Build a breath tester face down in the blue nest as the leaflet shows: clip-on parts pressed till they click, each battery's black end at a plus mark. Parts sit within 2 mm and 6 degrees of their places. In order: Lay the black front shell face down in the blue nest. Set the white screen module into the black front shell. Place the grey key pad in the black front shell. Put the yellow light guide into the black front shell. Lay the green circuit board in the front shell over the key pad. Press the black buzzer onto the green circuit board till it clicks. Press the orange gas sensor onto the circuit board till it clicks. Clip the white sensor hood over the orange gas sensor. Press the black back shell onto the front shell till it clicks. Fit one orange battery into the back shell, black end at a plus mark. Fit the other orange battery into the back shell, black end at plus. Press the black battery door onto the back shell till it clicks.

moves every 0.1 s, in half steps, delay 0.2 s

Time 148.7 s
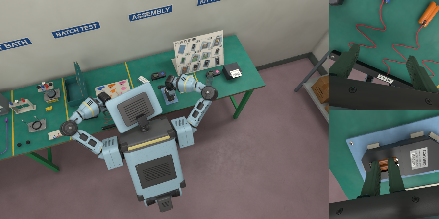C563 R497925495500600500470500595013e562853459 L382914455499600503583500556080e337848393

R540474549500550500540
R551490562500560500531
R553496565500564500500
R553498565502564499500
R555500564502564499500
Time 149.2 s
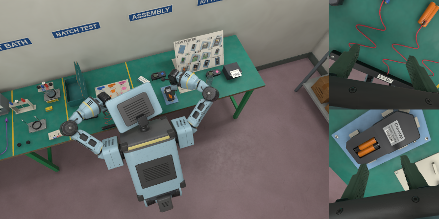C563 R504918504500600500501500600062e564852457 L382914455498600503583500556080e337848392

R555500564500564500500
R553500565500562500500
R551500566500562500500
R553500565502564499500
R553504565502564499500
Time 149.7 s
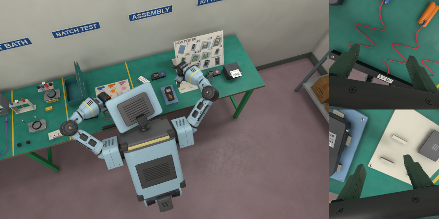C563 R519918522499600500557501582064e563853459 L382914455498600503583500556080e337848392

R551510562500560500500
R541520551500548500500
R530526537502536499500
R514518520502520499500
hold
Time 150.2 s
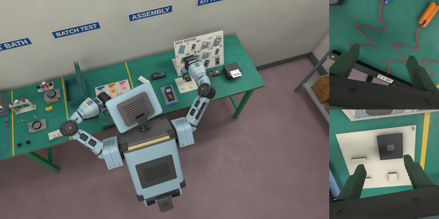C563 R533920538499600499592501539064e558857466 L382914455498600503583500556080e337848392

R500500500
hold
R500504500
R498522501
R497540504
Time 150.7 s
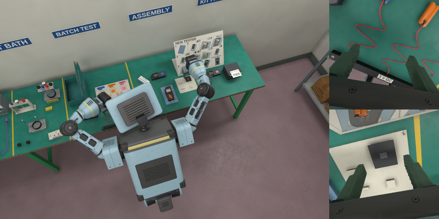C563 R535922541500600500595500530064e557858467 L382914455498600503583500556080e337848392

R499544503500498500500
R499536503
R500520500
R500506500
hold
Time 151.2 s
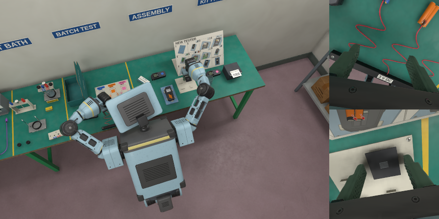C563 R534931541500600500595500531064e557861469 L382914455498600503583500556080e337848393

R500500500500500500482
hold
hold
hold
hold
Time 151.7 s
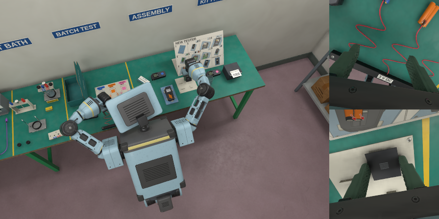C563 R534932541500600500595500531049e557862469 L382914455499600503583500556080e337848393

R500500500500500500497
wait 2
R497478499
R494456492
R479438475
R463438453
R449456434e524474468
R438482421e527482469
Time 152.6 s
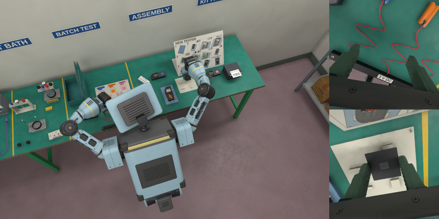C563 R531922537500600500595500531049e558858466 L382914455499600503583500556080e337848393

R434496417
R433500415
R431500416
R431502416497500499500
R431504416e494486492
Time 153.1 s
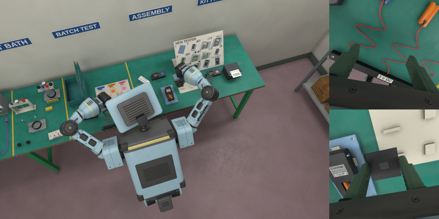C563 R514917516500600501595500531049e562851458 L382914455499600503583500556080e337848393

R435508419e497496499
R452520439
R470528462
R485520483
R496506496
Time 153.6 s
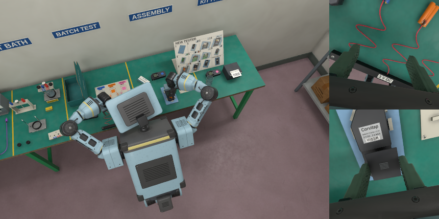C563 R498920497501600500595499531049e561847455 L382914455498600503583500556080e337848393

R500500500
hold
hold
R500506500
R500514500
R501516502
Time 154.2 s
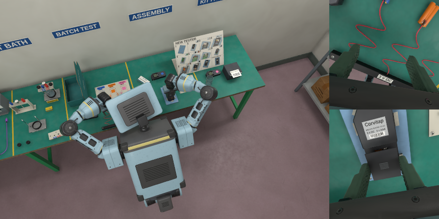C563 R497922495500600500595500532049e560847456 L382914455498600503583500556080e337848393

R501512502
R500508500
R500504500500498500505
R500500500
hold
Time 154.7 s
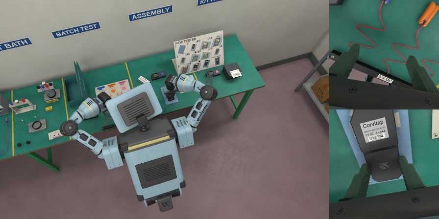C563 R497925495500600500595500532050e560848457 L382914455499600503583500556080e337848393

R500496500
R500494500
R500492500
R500494500
R500496500
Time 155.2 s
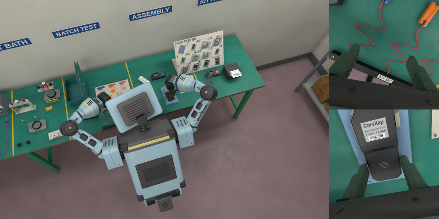C563 R497924495500600500595500532054e560848457 L382914455499600503583500556080e337848393

hold
hold
hold
R500500500500500500468
hold
hold
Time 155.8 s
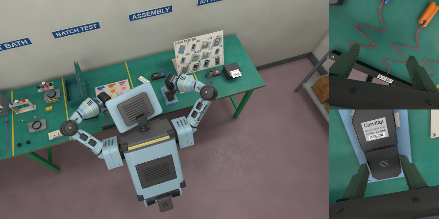C563 R497923495500600500595500532054e560848457 L382914455499600503583500556080e337848393

hold
hold
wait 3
R500504500
R500514500
R500520500
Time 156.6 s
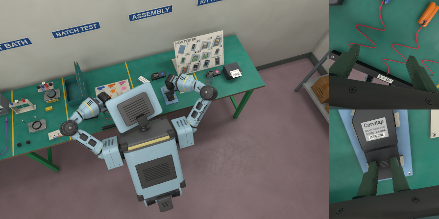C563 R497923495500600500595500532022e560848457 L382914455499600503583500556080e337848393

R500524500
R500528500
hold
hold
hold
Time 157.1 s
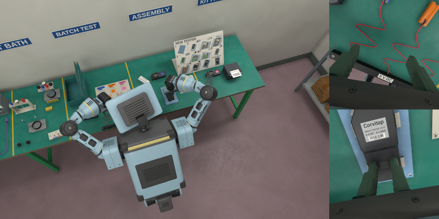C563 R497925495500600501595500532022e560848457 L382914454499600503583499556080e337848393

R502512499
R502498499
R502478499
R506458495500500500540
R527446482501500502540
R553442471500500500540
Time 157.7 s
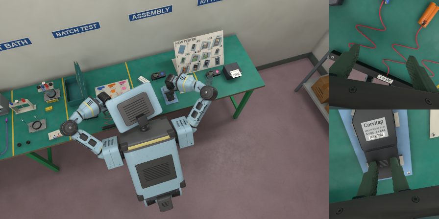C563 R497922495500600500595500532022e560847456 L382914455498600503583500556080e337848393

R572444462500500500540
R577446457498500501540
R575450458498500501538
R568456462
R548470471
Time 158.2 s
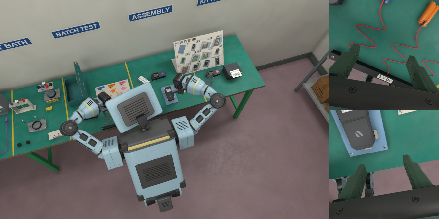C563 R513907486499600500595501532062e575850444 L382914455499600503583500556080e337848393

R528484484
R513494494
R504498498499500498500
hold
hold
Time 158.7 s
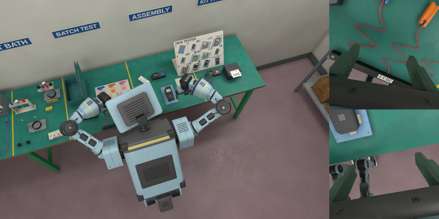C563 R522901481499600500595501532100e584857436 L382914455499600503583500556080e337848393

hold
hold
hold
hold
hold
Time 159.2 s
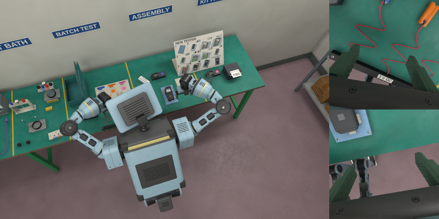C563 R522901481500600500595500532100e584856436 L382914455499600503583500556080e337848393

hold
hold
hold
hold
hold
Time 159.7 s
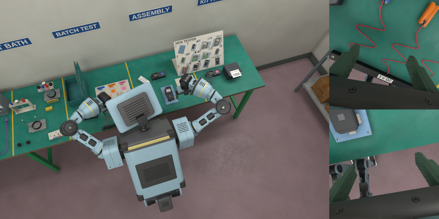C563 R522901481500600500595500532100e584856436 L382914455498600503583500556080e337848393

done
